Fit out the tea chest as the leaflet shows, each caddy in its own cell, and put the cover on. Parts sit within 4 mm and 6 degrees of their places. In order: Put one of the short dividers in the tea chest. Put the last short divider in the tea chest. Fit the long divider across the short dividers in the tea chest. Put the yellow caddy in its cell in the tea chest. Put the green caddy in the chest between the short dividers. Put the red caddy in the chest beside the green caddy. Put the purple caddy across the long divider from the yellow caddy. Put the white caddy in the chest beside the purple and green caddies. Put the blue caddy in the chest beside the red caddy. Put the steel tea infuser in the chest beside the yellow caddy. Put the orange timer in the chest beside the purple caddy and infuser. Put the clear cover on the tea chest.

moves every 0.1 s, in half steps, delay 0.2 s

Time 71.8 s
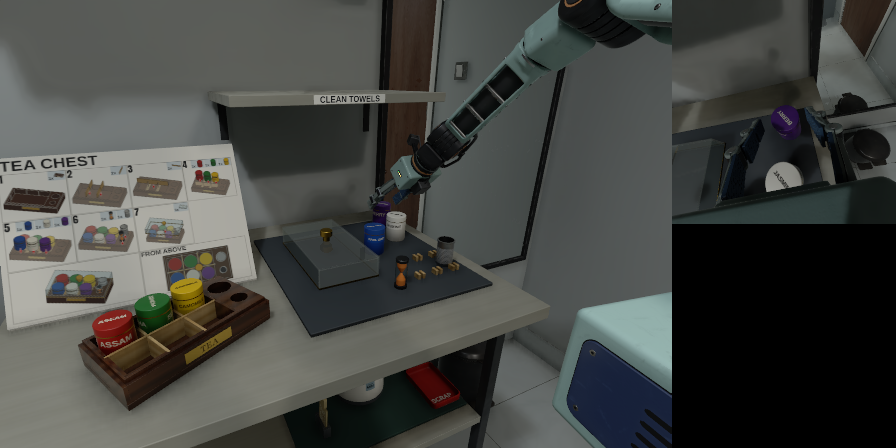C521 R535578489465567565588500548074e585479378

R499510503
R501504502
hold
hold
R500500500500500500467
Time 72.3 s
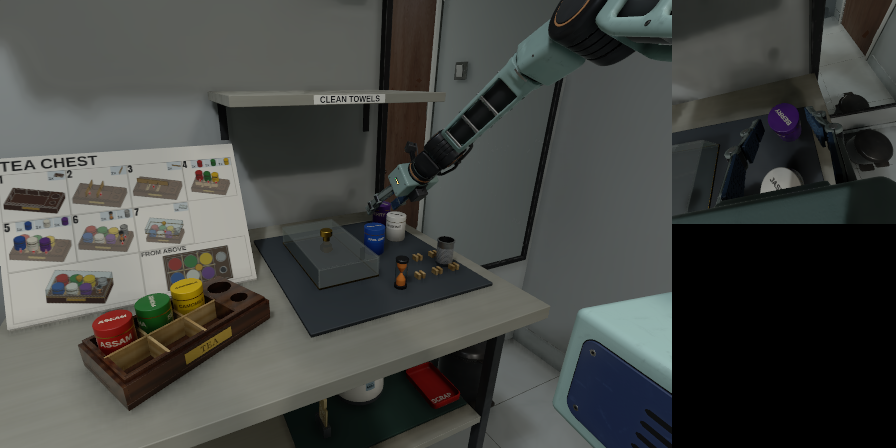C521 R534582491465567565588500548074e584484378

hold
hold
hold
hold
hold
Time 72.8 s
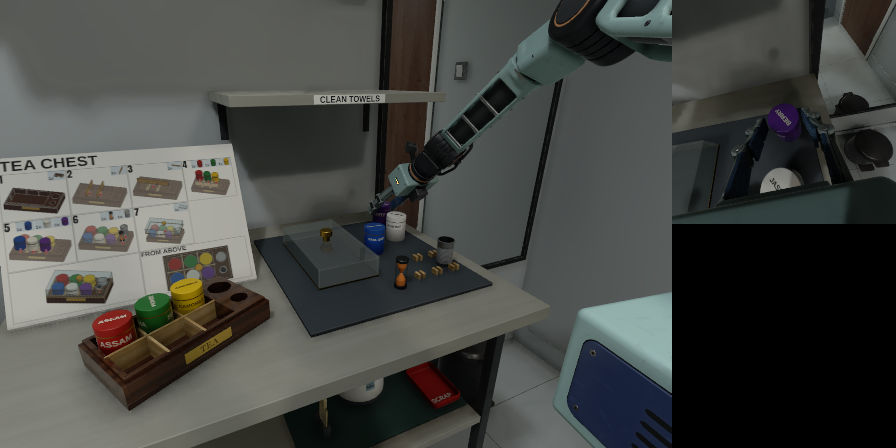C521 R534582491465567566588500547049e584484378

hold
hold
R496480496500498500490
R486460489
R470448477500496500500
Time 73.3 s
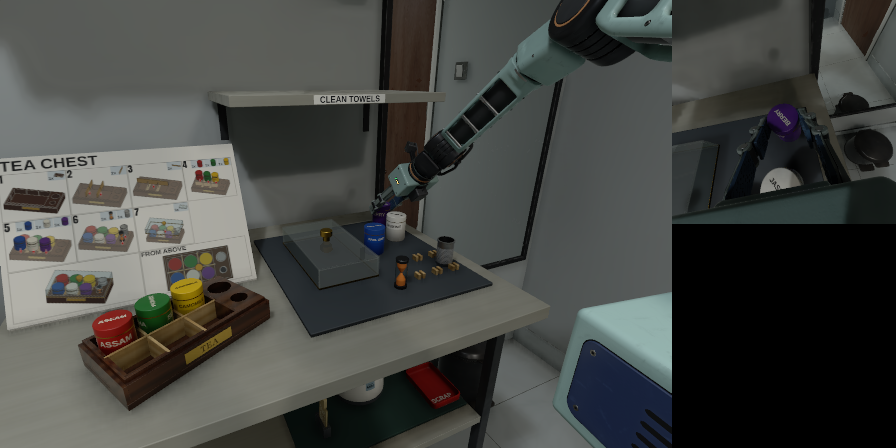C521 R534582491465567566588500547048e584484378

R455454464500494500500
R444462454500494500500
R434472448500492500500
R426478441500490500500
R422484438500490500500
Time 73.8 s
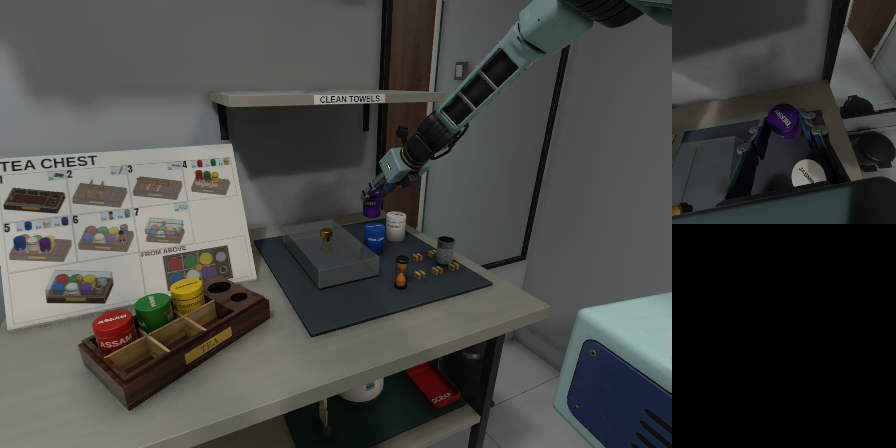C521 R525571483462567564586500551048e583471376

R419488437498490501500
R416492435498488501500
R415492433500488500500
R418494434500490500500
R419492431500490500500e463482489
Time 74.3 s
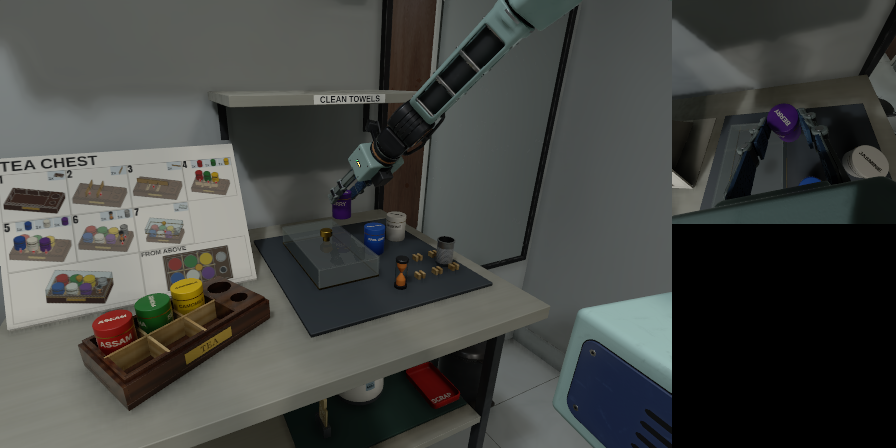C521 R502567465456567560580500559048e577463373

R421492428500488500500e462482487
R426492423498488501500
R433490420498490501500
R440488411500490500500
R447486408500488500500
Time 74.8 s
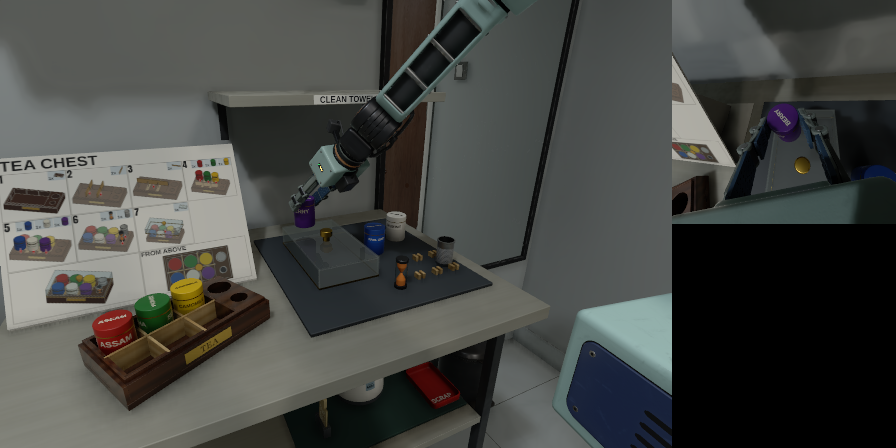C521 R482565447450567556575500567048e569459370

R457486405498488501500
R462486403498488501500
R468486400500490500500
R470486399500490500500
R470486399500488500500
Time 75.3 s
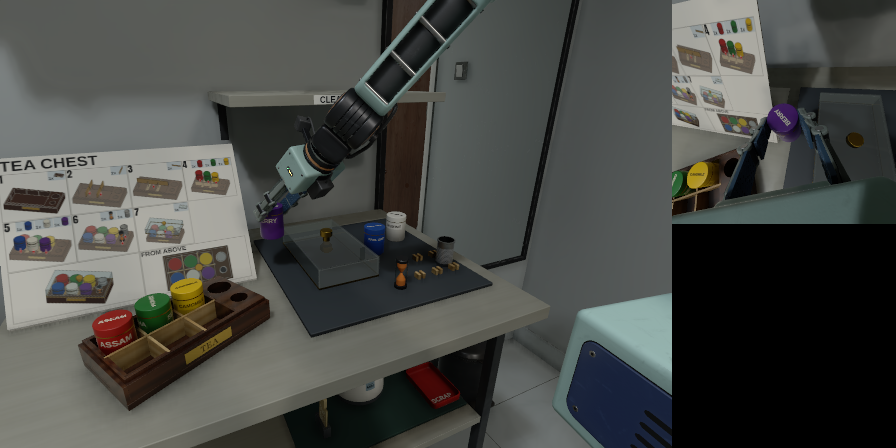C521 R468561422445567550568500574048e566453366

R469486397500488500500
R470484399500490500500e475474477
R471486398498490501500
R471490403498490501500
R475498410499490498500
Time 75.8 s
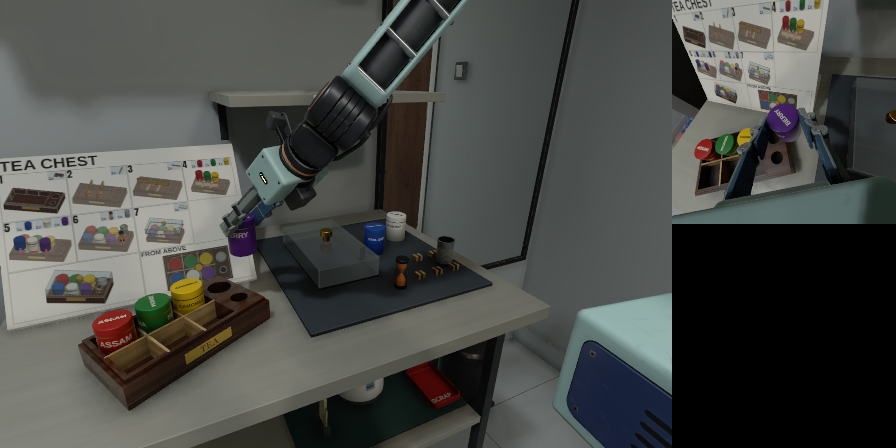C521 R460557395441566545560500580048e562447361

R478512424499492498500
R481526440500494500500
R489540465
R496548488
R500546500
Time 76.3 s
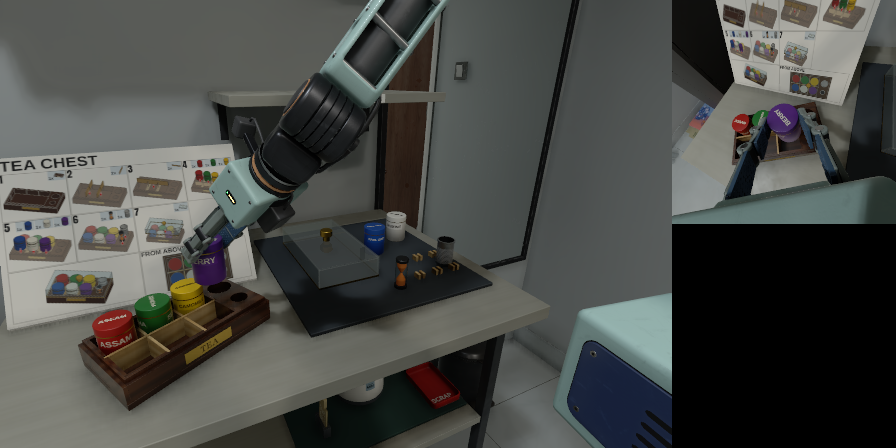C521 R453560371437567540554500584048e553449360

R501538502
R502524499
R502514499
R501506502
hold
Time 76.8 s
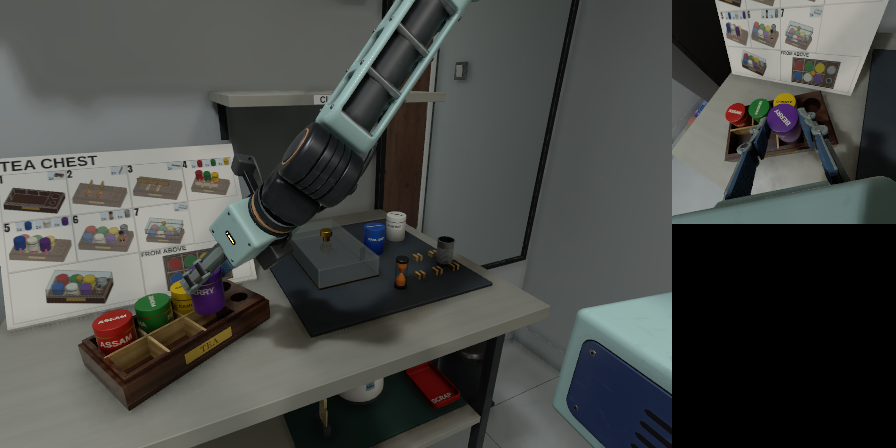C521 R453570370437567540554500584048e551458364

R500500500
hold
hold
R500508500
R500518500501500502500
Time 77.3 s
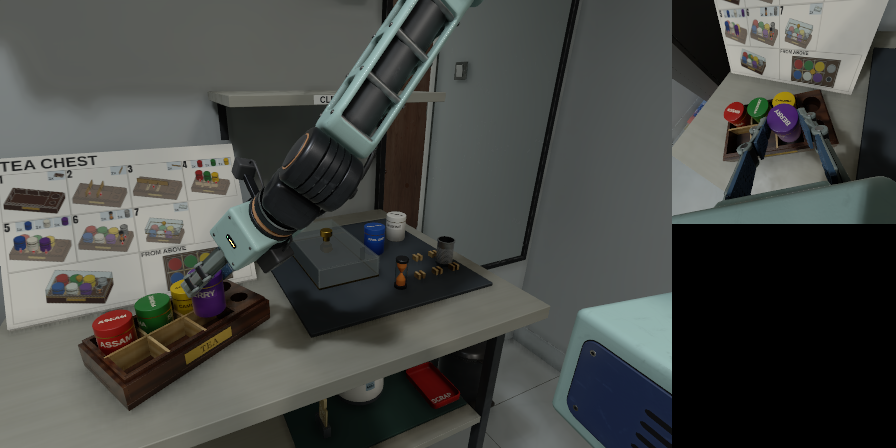C521 R453570371437567540554500584048e551458364

R500526500
R500532500
R500534500
R500532500
R500524500
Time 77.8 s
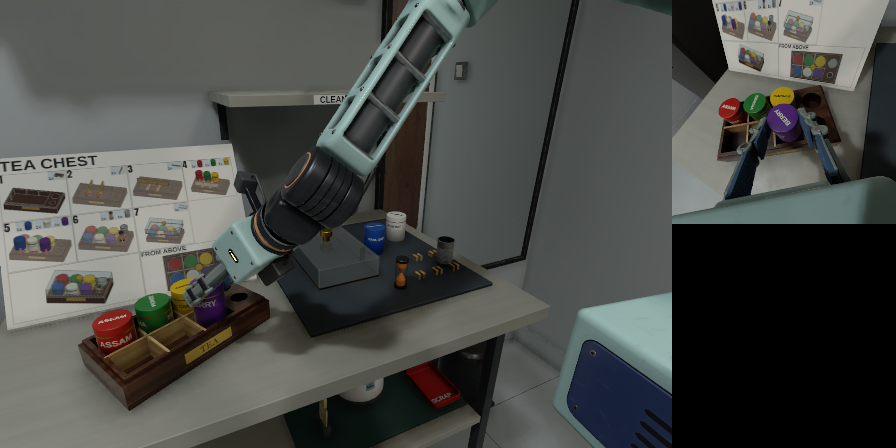C521 R453576371437566540554500584048e550464367

R500516500
R500508500
hold
hold
R502502499500500500514
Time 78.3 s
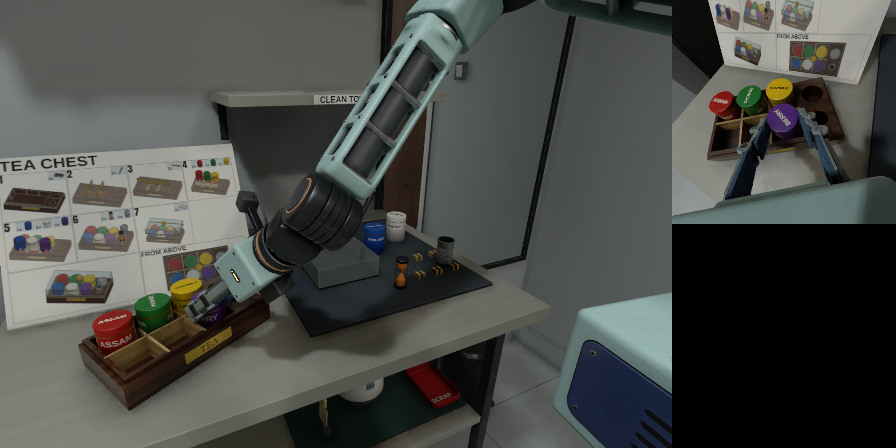C521 R453581371437566540554500584048e549469368

hold
hold
hold
hold
hold
